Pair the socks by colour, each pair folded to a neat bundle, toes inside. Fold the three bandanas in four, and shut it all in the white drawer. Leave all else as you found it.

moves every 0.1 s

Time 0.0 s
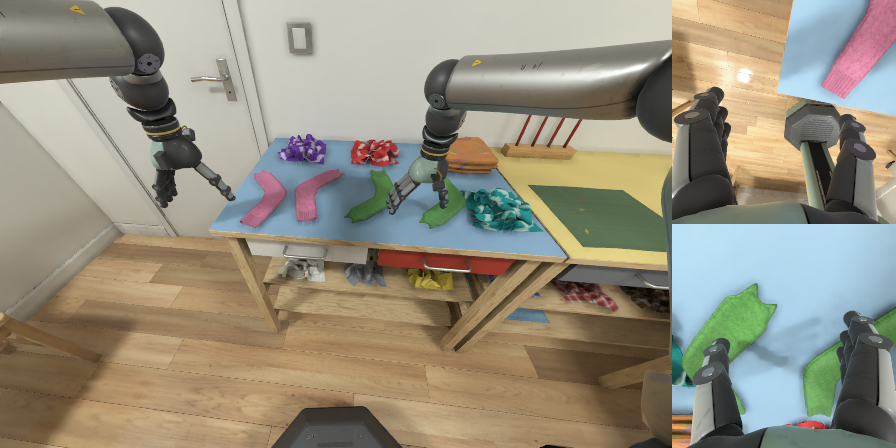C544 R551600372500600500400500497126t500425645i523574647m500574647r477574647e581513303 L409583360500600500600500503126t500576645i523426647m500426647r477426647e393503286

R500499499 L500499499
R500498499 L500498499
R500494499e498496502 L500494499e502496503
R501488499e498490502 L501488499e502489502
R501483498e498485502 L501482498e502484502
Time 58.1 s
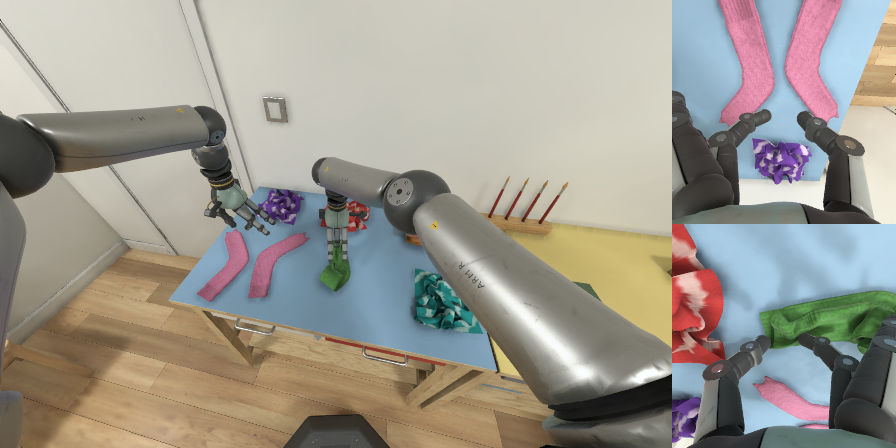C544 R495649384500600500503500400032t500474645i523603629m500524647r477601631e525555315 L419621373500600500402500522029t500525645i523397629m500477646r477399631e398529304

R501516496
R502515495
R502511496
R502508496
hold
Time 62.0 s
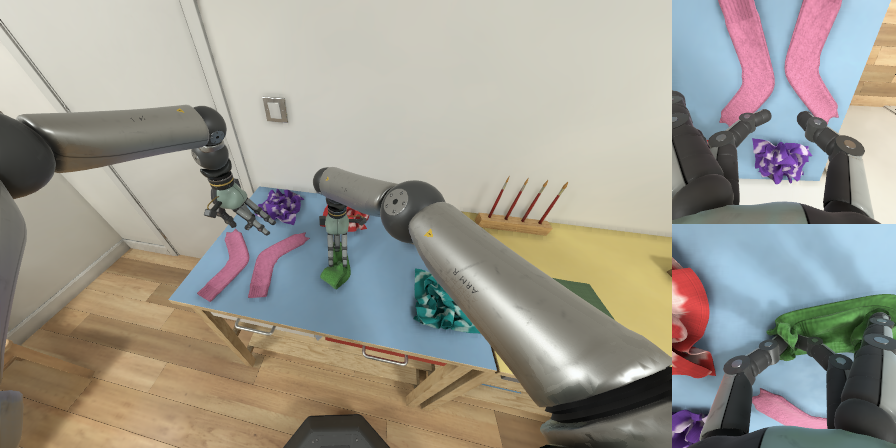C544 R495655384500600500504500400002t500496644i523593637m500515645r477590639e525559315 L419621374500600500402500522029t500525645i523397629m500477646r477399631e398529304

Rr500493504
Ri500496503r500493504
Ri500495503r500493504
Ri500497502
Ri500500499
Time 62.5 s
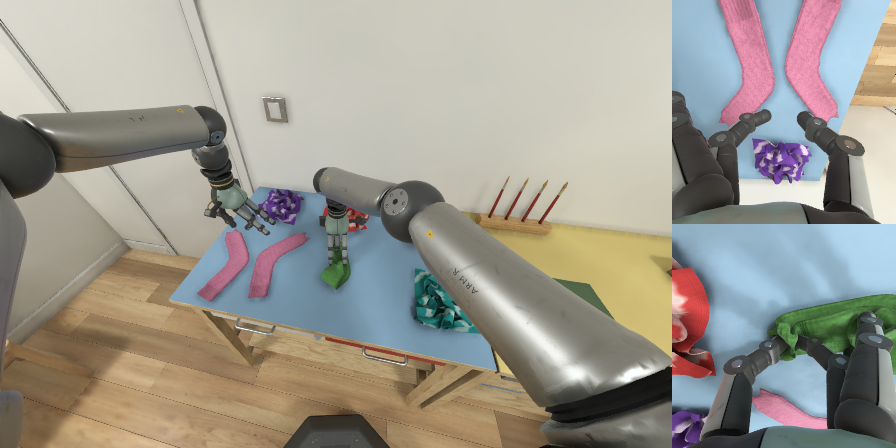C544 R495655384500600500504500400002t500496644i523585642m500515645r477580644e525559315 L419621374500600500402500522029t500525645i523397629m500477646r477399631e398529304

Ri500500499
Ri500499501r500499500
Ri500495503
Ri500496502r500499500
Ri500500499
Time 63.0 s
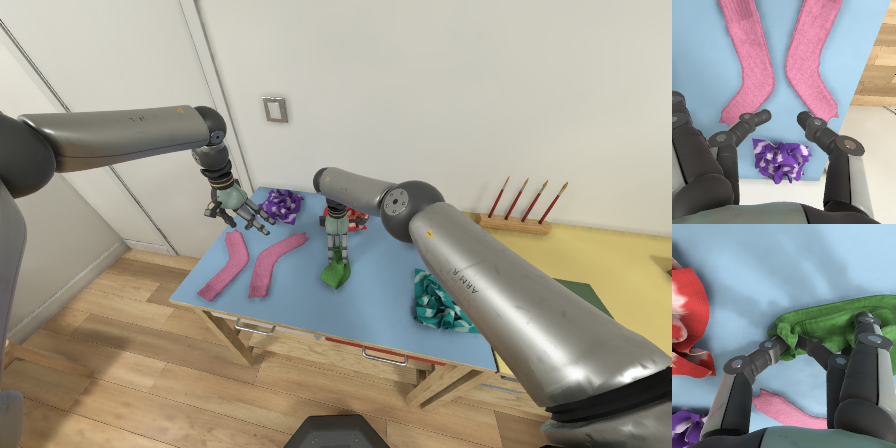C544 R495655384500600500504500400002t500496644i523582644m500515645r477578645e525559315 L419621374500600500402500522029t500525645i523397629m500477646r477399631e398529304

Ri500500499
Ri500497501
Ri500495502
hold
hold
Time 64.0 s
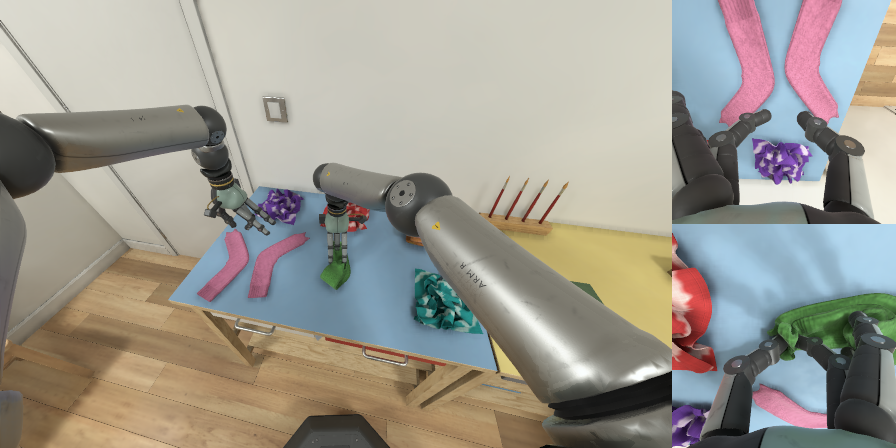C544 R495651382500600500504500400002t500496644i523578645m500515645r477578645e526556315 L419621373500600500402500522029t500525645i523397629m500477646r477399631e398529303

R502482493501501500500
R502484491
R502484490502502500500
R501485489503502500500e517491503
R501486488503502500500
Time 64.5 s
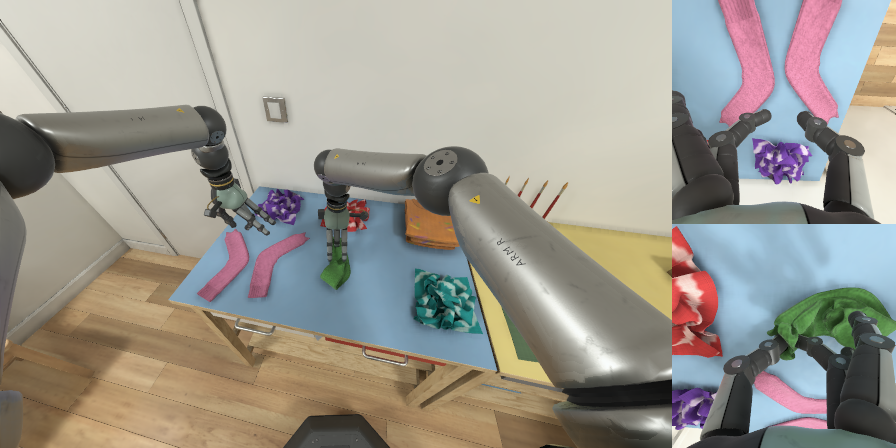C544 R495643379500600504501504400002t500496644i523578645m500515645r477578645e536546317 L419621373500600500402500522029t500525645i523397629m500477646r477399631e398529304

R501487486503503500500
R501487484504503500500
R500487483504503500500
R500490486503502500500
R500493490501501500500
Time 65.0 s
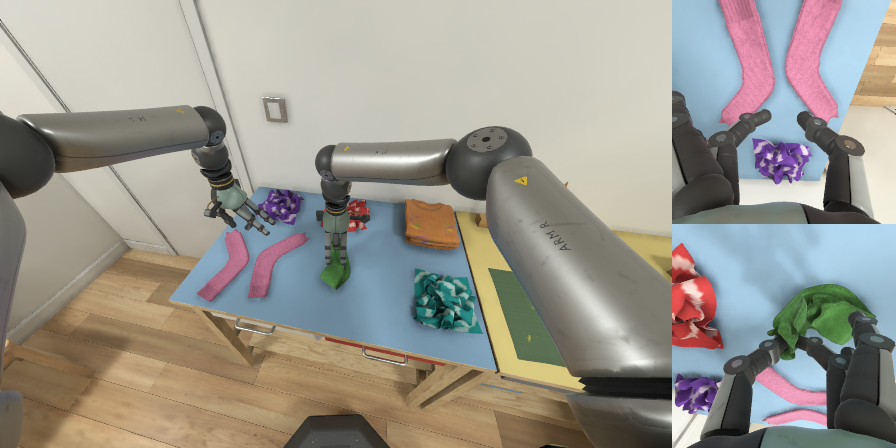C544 R494637372501599510496510401002t500496644i523578645m500515645r477578645e546540318 L418621373500600500402500522029t500525645i523397629m500477646r477399631e398529304

R500496494
hold
hold
R502500498501500500500
hold
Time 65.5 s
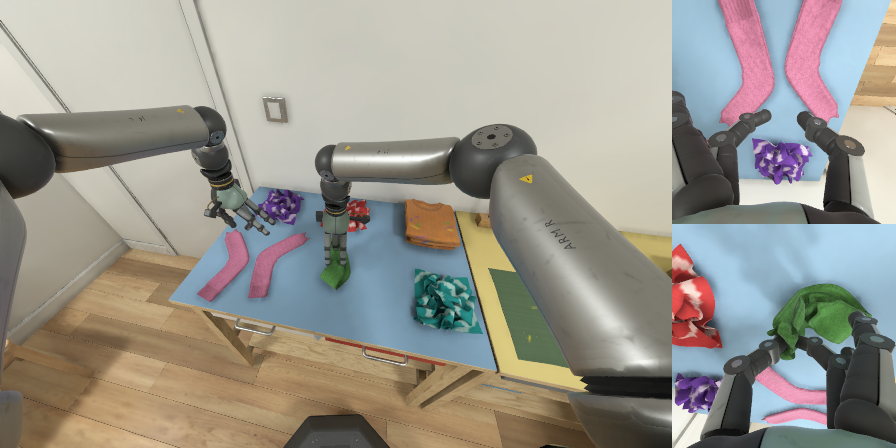C544 R494637370501599511496511401002t500496644i523578645m500515645r477578645e548539318 L419621373500600500402500522029t500525645i523397629m500477646r477399631e398529304

R501499499
hold
R501499498
R501499494501501500500
R500499489503502500500
R499500484504503499500
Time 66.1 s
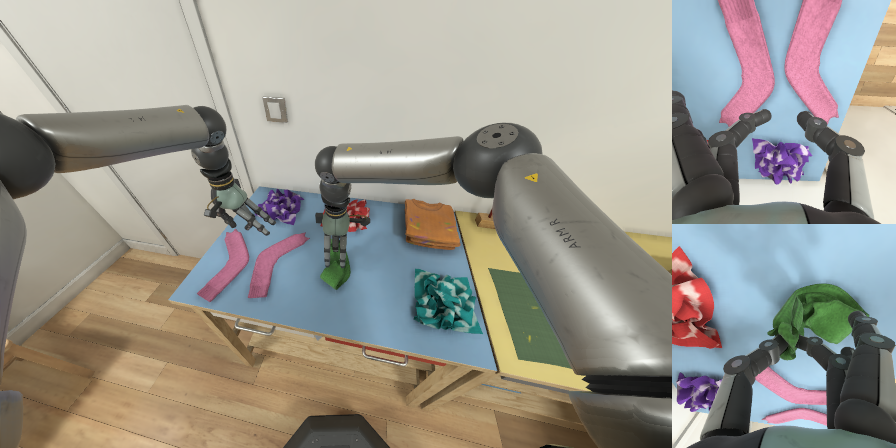C544 R494637368501599513494513401002t500496644i523578645m500515645r477578645e550538318 L419621373500600500402500522029t500525645i523397629m500477646r477399631e398529303

R498500482504503499500
R499501481505503499500
R499501482505503499500
R498501483505503499500
R498502484505503499500
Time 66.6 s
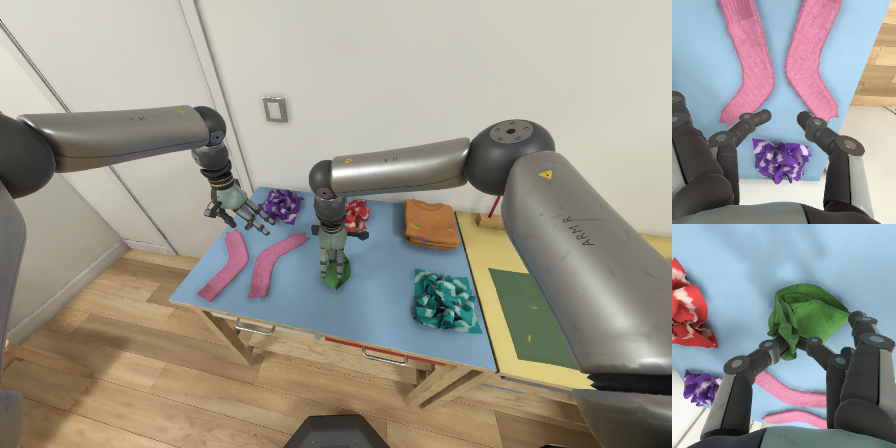C544 R493638359504598522489522403001t500496644i523578645m500515645r477578645e552537318 L418621373500600500402500522029t500525645i523397629m500477646r477399631e398529304

R499503484504503499500
R499505484504502499500
R499507485504502500500
R499509486504502500500
R498511486504502500500
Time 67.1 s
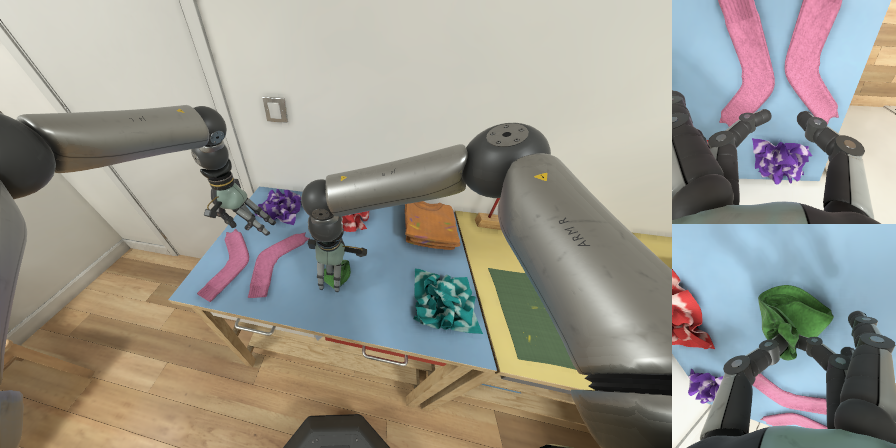C544 R492641352506595529485530406001t500496644i523578645m500515645r477578645e551539318 L419621373500600500402500522029t500525645i523397629m500477646r477399631e398529304

R498512487504502500500
R499510490503501500500
R500506494502501500500
hold
R501500498501500500500
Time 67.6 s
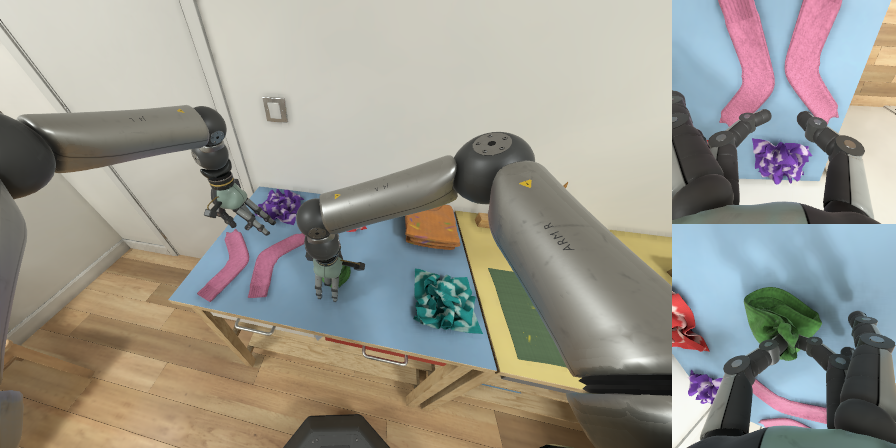C544 R491646348507594533482534408001t500496644i523578645m500515645r477578645e549542318 L419621374500600500402500522029t500525645i523397629m500477646r477399631e398529304

hold
hold
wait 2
R500499501
hold
hold
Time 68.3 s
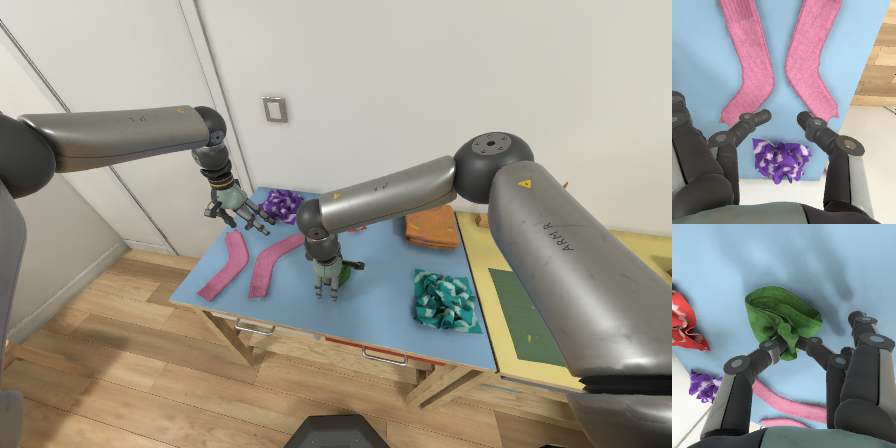C544 R491646348507594534483535408001t500496644i523578645m500515645r477578645e549542318 L419621374500600500402500522029t500525645i523397629m500477646r477399631e398529304

R502502497496500500500
R504504495493500501500
R504505494492500502500
R504504495492500502500
R503502496e504500500
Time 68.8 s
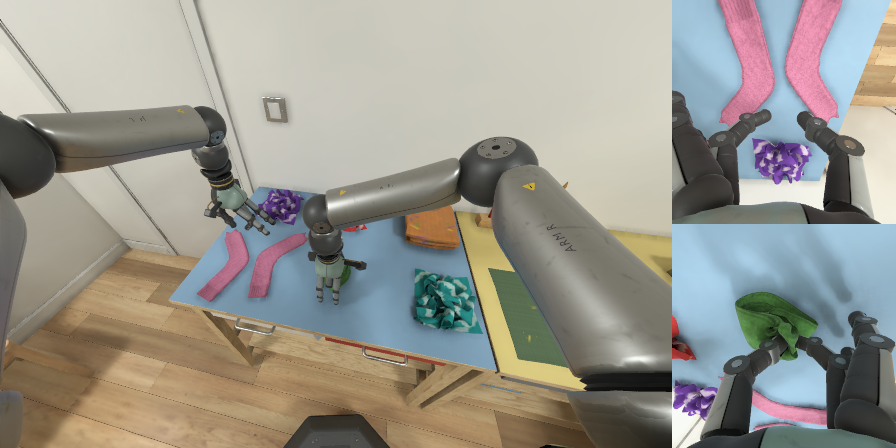C544 R492648346506597523482524404001t500496644i523578645m500515645r477578645e552544319 L419621374500600500402500522029t500525645i523397629m500477646r477399631e398529304

hold
hold
hold
hold
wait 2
Rt500507495i500505497m500485494r500505498
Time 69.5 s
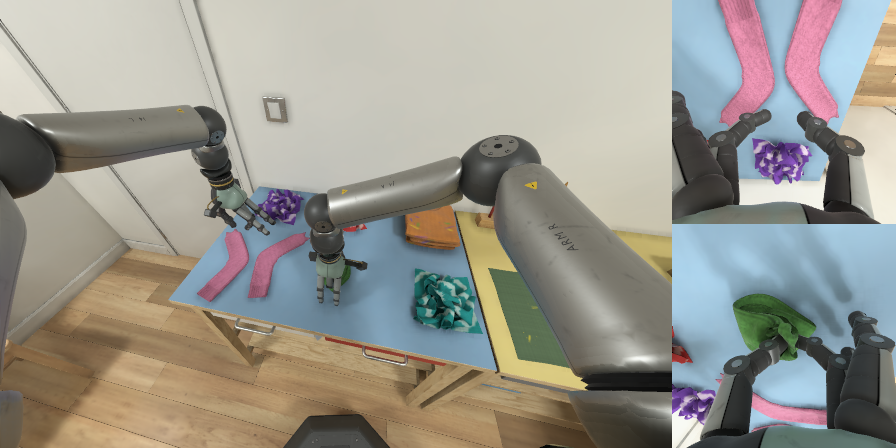C544 R492648346505597522482523404001t500496644i523578645m500515645r477578645e552543319 L418621373500600500402500522029t500525645i523397629m500477646r477399631e398529304

Rt500494499i500514492m500495498r500514492
Rt500484501i500520488m500504501r500518489
Rt500483501i500514491m500506501r500516489
Rt500485501i500512491m500507502r500513490
Rt500493500m500503501r500507494
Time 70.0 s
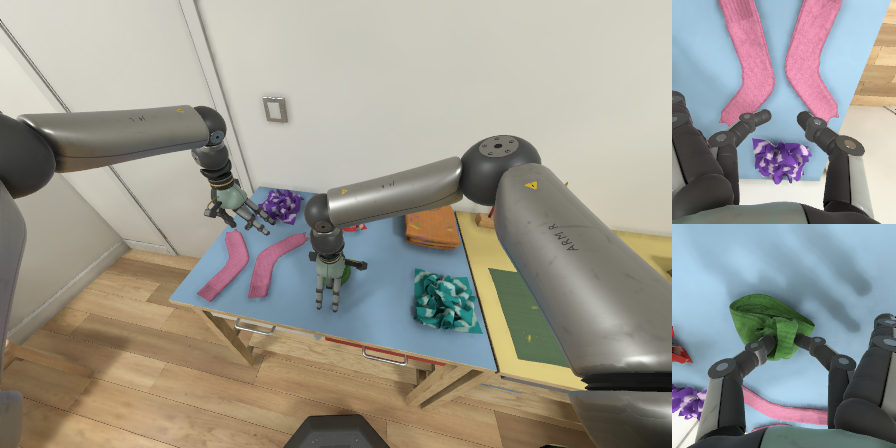C544 R492648346505597522482523404023t500479645i523600632m500520647r477600631e552543319 L419621373500600500402500522029t500525645i523397629m500477646r477399631e398529304

Rr500504497
hold
hold
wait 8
R500499495
R499498490
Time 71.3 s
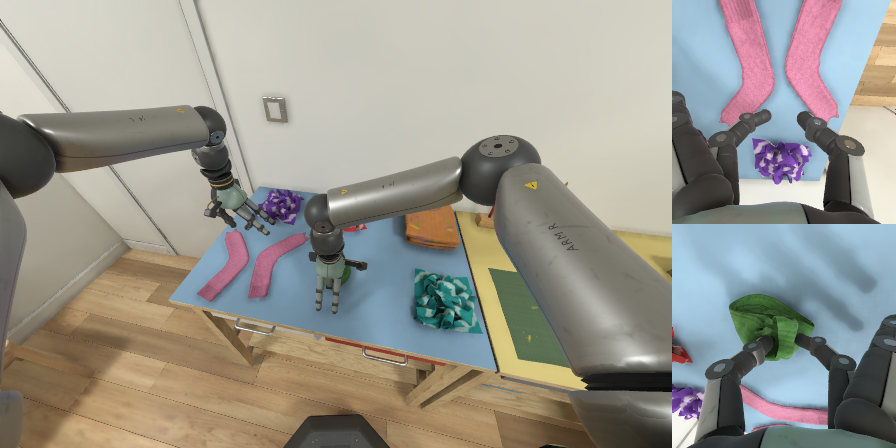C544 R492648345505597522482523404025t500478645i523602629m500520647r477602629e552543319 L419621373500600500402500522029t500525645i523397629m500477646r477399631e398529304

R498496485
R497494480499500501500
R497494477498502501500
R498493478497503501500
R499492482496503502500
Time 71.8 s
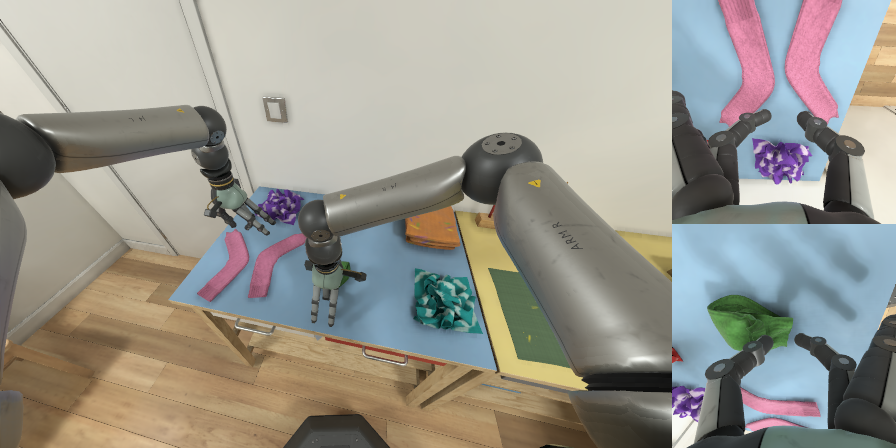C544 R490646335504598519480520404025t500478645i523602629m500520647r477602629e552542318 L419621374500600500402500522029t500525645i523397629m500477646r477399631e398529304

R502490488495505502500
R507488493495507501500e507489498
R511486495495507502500e509481496
R514485495495507502500e516484496
R517483494495508502500e522491497
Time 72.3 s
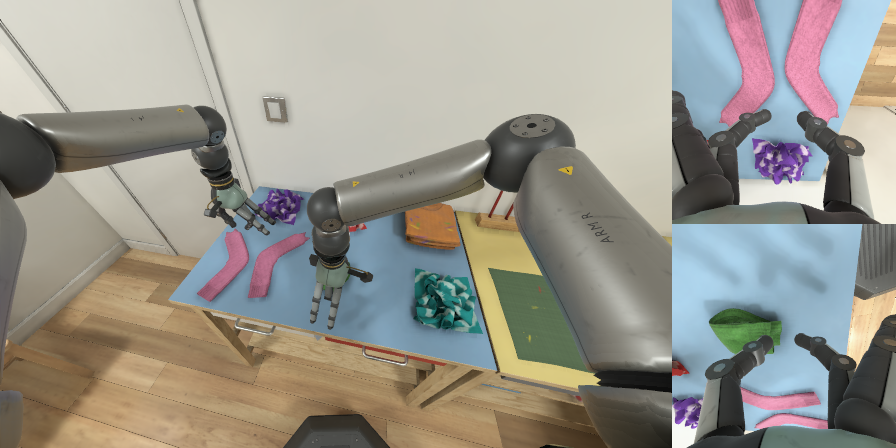C544 R494639331503599510468510406025t500478645i523602629m500520647r477602629e558535317 L419621374500600500402500522029t500525645i523397629m500477646r477399631e398529304

R520483494495508502500e522488495
R521484495495508502500e520483493
R520486495495508501500e520487493
R519487495495508501500e521494494
R519490496497509501500e521498495
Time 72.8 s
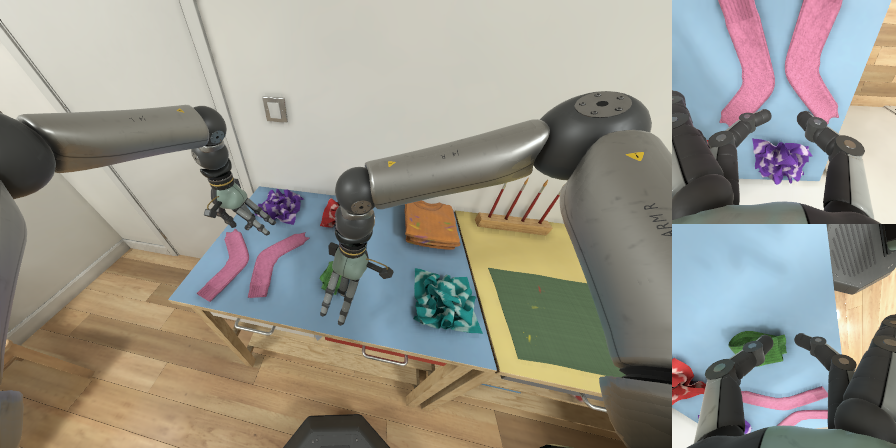C544 R504631328500600501454501411025t500478645i523602629m500520647r477602629e570529314 L418621374500600500402500522029t500525645i523397629m500477646r477399631e398529304

R519491496499510501500e520496494
R520491497500510500500e518497494
R520492497500510499500
R520492498500510500500
R520493498500510500500
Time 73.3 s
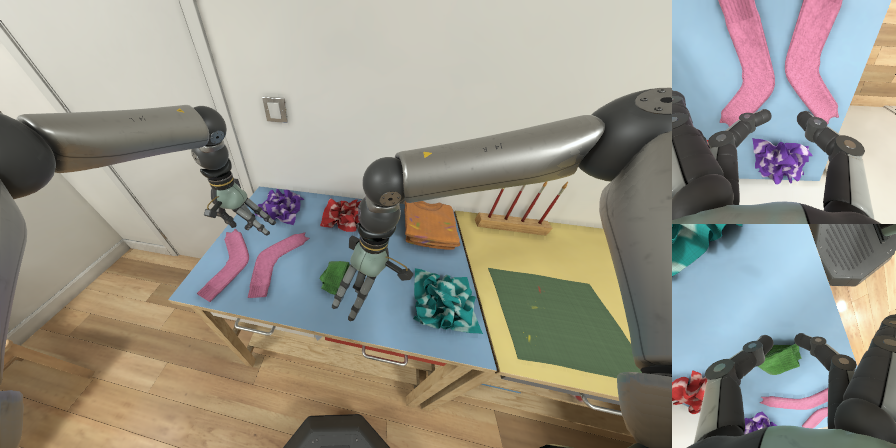C544 R515627327500600500438500422025t500478645i523602629m500520647r477602629e581527310 L418621374500600500402500522029t500525645i523397629m500477646r477399631e398529304

R521493499500510500500
R522494499500510500500
R522495500500510500500e515492490
R522496500500509500500e512486488
R518496500500508500500
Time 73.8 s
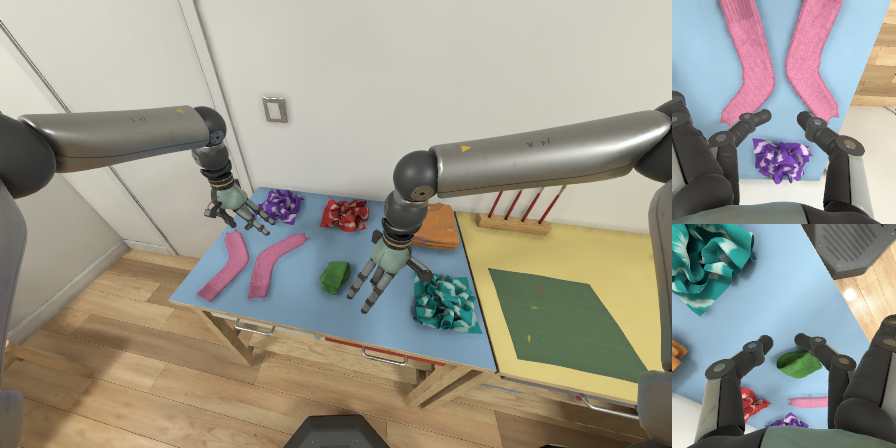C544 R526624327499600500424500435025t500478645i523602629m500520647r477602629e591524304 L418621374500600500402500522029t500525645i523397629m500477646r477399631e397529304

R513498500500506500500
R507499500
hold
R500499499500500499500
hold
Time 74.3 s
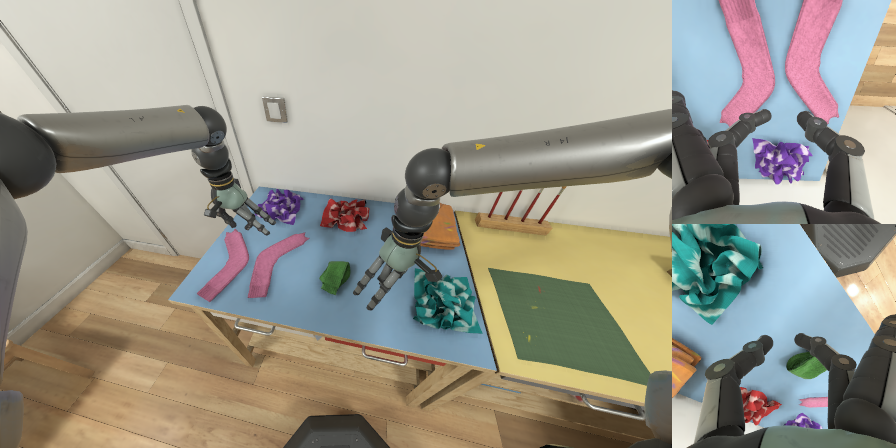C544 R530624327500600500421500439025t500478645i523602629m500520647r477602629e594523302 L418621374500600500402499522029t500525645i523397629m500477646r477399631e397529304

hold
B500507495
B501518485
B503530474
B504541466
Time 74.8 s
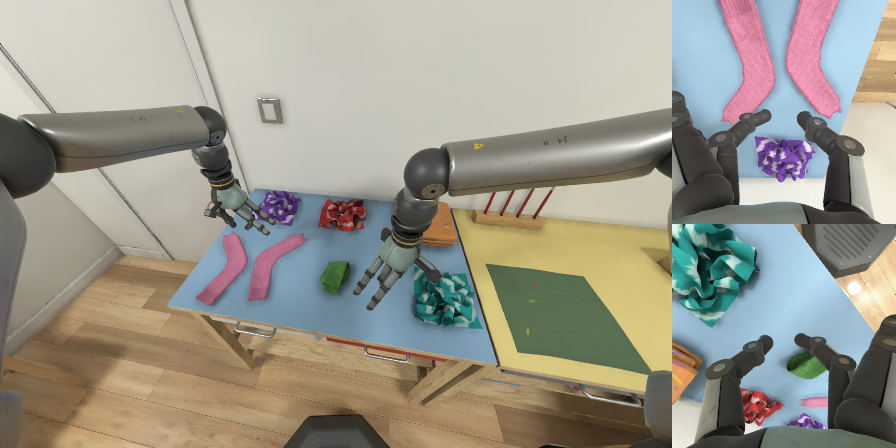C544 R529624327500600500421500439025t500478645i523602629m500520647r477602629e592523303 L418620374499600500402499522029t500525645i523397629m500477646r477399631e396529304

B505551458
B506558452
B507562449
B507563447
B506559450
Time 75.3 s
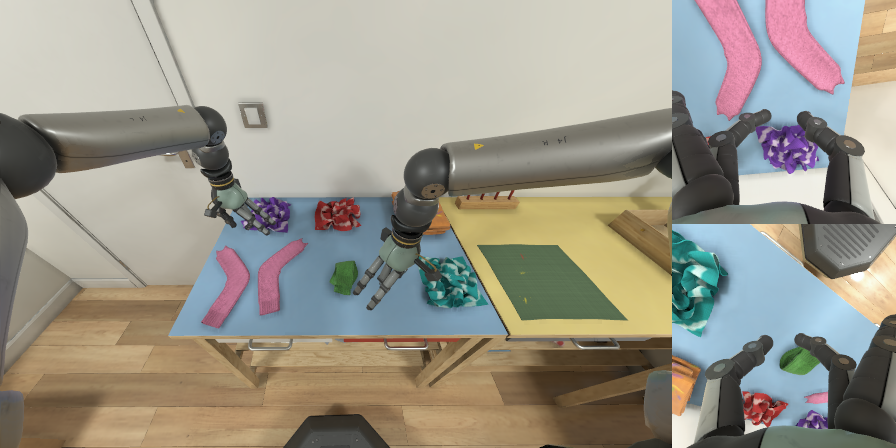C544 R530623327500600500421500439025t500478645i523602629m500520647r477602629e594523303 L419621374500600500402500522029t500525645i523397629m500477646r477399631e398529304

B506557452
B505551457
B504541466
B503530475
B502519484
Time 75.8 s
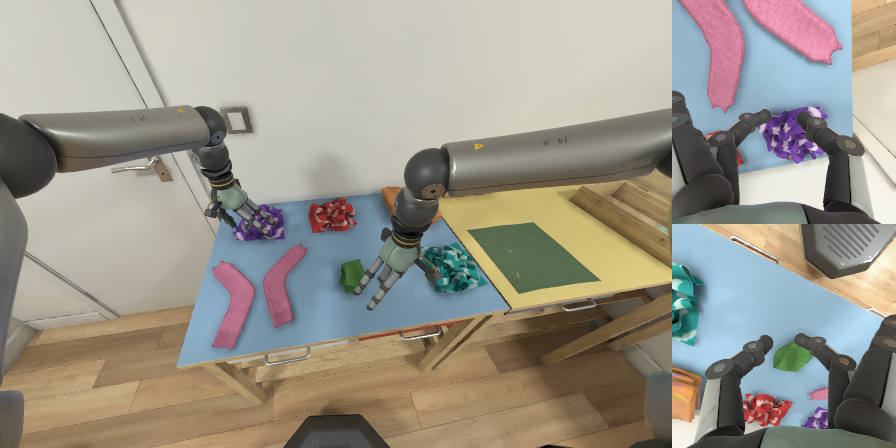C544 R530623327500600500421500439025t500478645i523602629m500520647r477602629e595523302 L419621374500600500402500522029t500525645i523397629m500477646r477399631e399529304

hold
hold
hold
hold
hold
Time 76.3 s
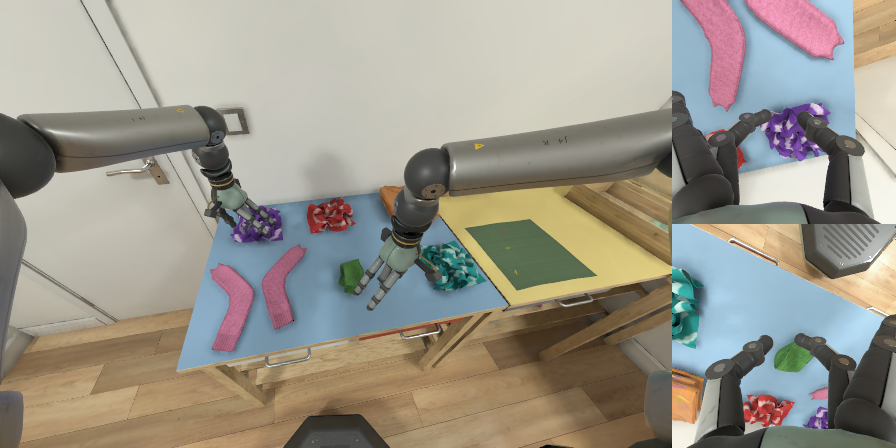C544 R530623327500600500421500439025t500478645i523602629m500520647r477602629e593523303 L418621374499600500402499522029t500525645i523397629m500477646r477399631e397529304

hold
hold
hold
L500499498r500498498
L493503494500503500500t500498500m500501500
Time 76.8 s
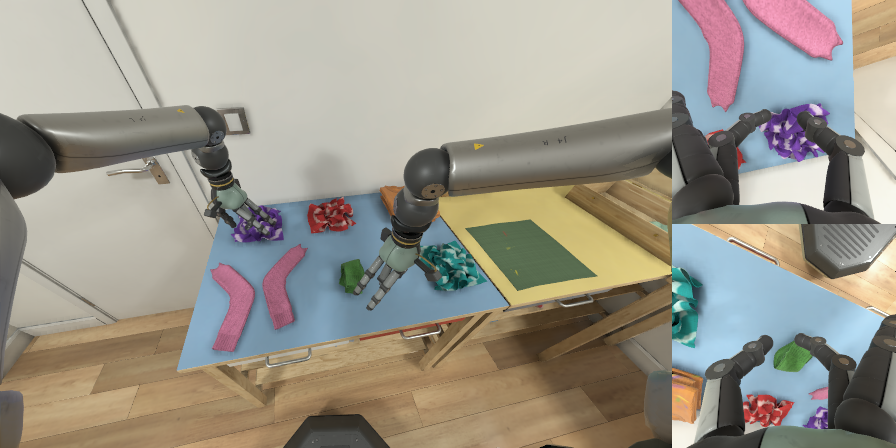C544 R530624327500600500421500439025t500478645i523602629m500520647r477602629e593523302 L418621373500600500402499522029t500525645i523397629m500477646r477399631e397529304

L485508488500508500500t500495498i500502502m500507498r500500499
L477514483500512500500t500499500i500500501m500501500r500498498
L473520479500514500500r500496496
L474524478500516500500r500496496
L477527478500517499500
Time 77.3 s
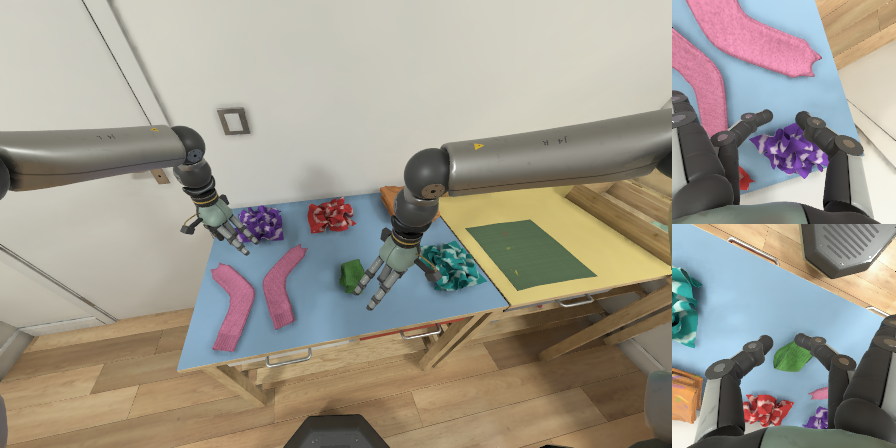C544 R530623327500600500421500439025t500478645i523602629m500520647r477602629e594523302 L407630365499600500410499544026t500523645i523398630m500479646r477401632e386532298

L480529480500515499500i500499499r500496496e478520489
L483530481501513500500r500496496e481523491
L488526485501511500500e486520493
L494518490500507500500i500498498e493514497
L498510494500503500500e498508500
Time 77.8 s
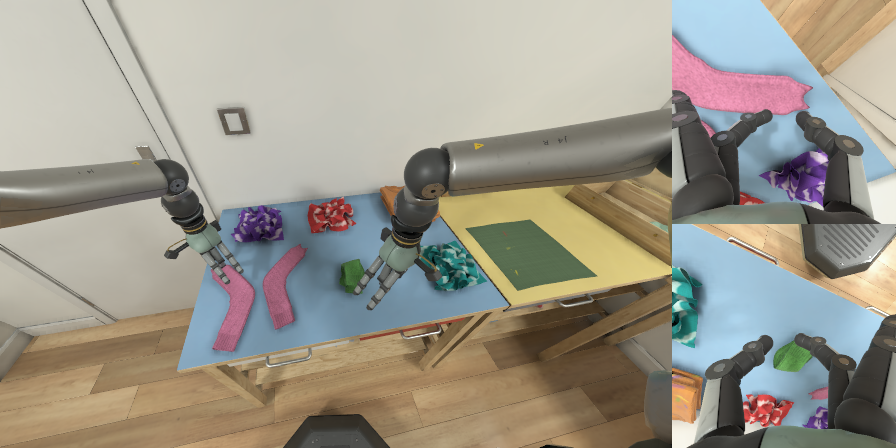C544 R530623327500600500421500439025t500478645i523602629m500520647r477602629e594523303 L398645356500600500422500563027t500523645i523399631m500479646r477401633e376541292

Lr500496496e501504502
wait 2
L500499499r500496496
hold
L500499499
L499499499r500496496
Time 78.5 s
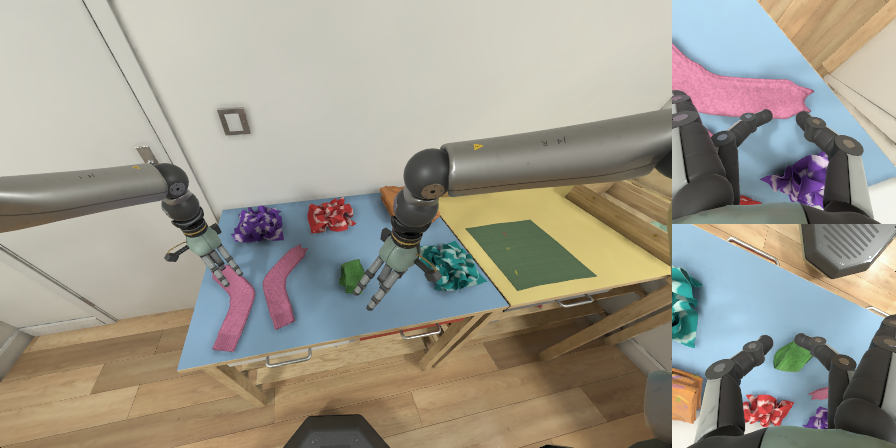C544 R530624327500600500421500439025t500478645i523602629m500520647r477602629e594524303 L398646356500600500423500563027t500523645i523399631m500479646r477402633e375542292

hold
hold
hold
L501500499r500496496
L501504500
L500508500
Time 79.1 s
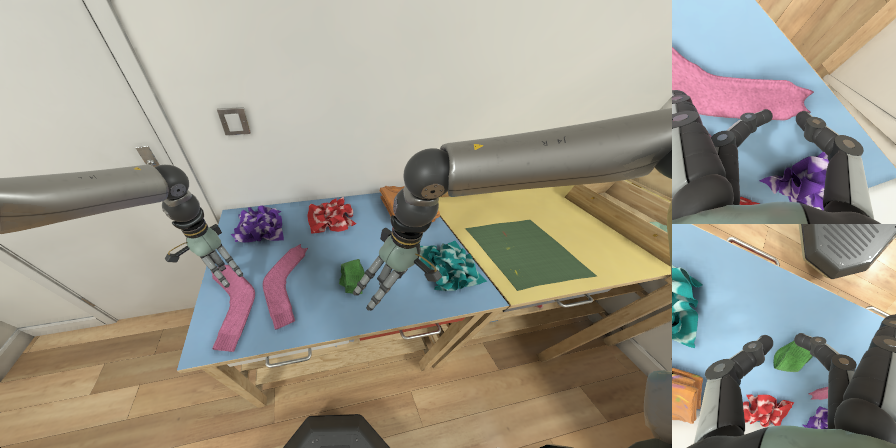C544 R530624327500600500421500439025t500478645i523602629m500520647r477602629e594523303 L398648356500600500423500563027t500523645i523399631m500479646r477402633e376543292

L499511499
L499513499500501500500r500496496
L500513500
L500513499
L500510499
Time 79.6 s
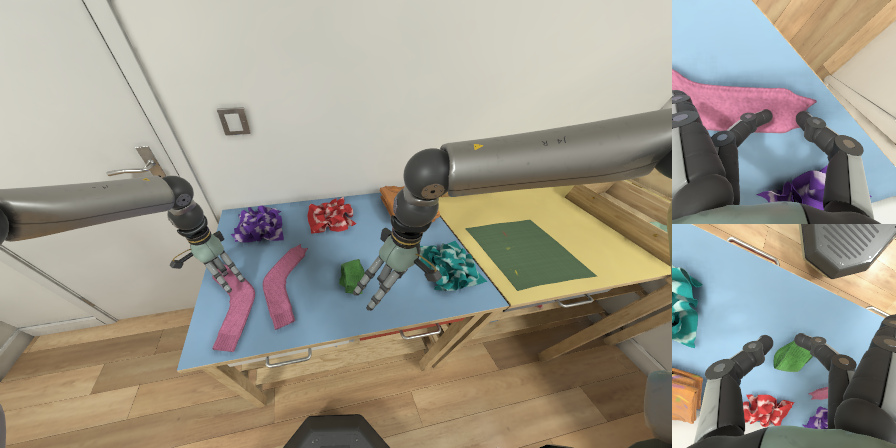C544 R530624327500600500421500439025t500478645i523602629m500520647r477602629e594523303 L397655356500600500423500564027t500523645i523399631m500479646r477402634e376546294

L500506499r500496496
L501504499
L501503499m500500501
L501502499
Lm500499501r500496497
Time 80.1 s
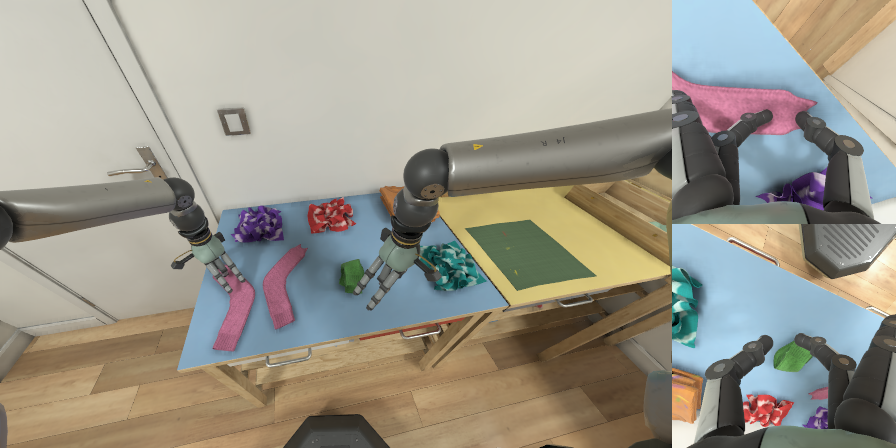C544 R530624327500600500421500439025t500478645i523602629m500520647r477602629e593524303 L397656357500600500423500564026t500523645i523399631m500479646r477403634e376547294

hold
L500501498
Lr500496496
Lt500501501
Lr500496497
Lm500498501r500497498
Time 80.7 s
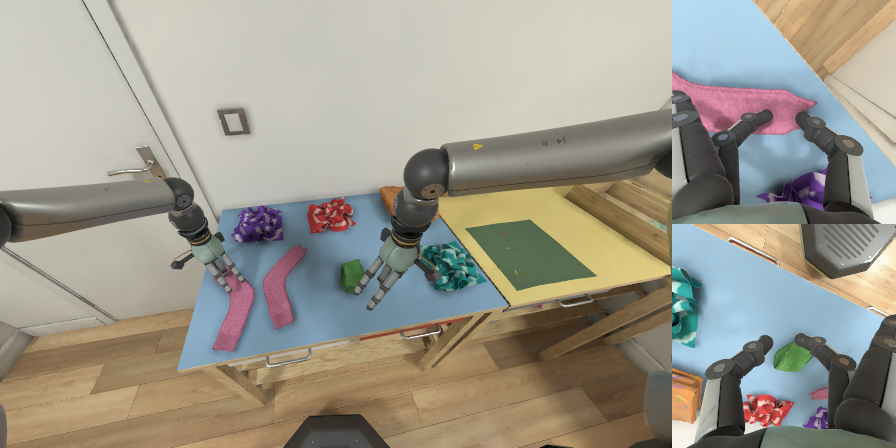C544 R530624327500600500421500439025t500478645i523602629m500520647r477602629e593524303 L397655356500600500423500564026t500523645i523399631m500479646r477400632e376547294

Lr500497497
hold
Lt500497500i500498498m500503500
Lt500495500m500505500
Lt500495500
